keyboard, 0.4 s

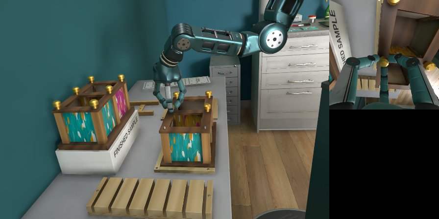R -18 368 858, 1 100 0, 84 -1 -55, 24, tips 0 -22 151, 17 10 151, -17 10 151. Base. Camera 525, -4 40 91, 99 11 0

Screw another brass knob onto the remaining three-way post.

> d1 e10 x19 thumb 0 11 -7 index -15 -9 -11 middle 15 -9 -10
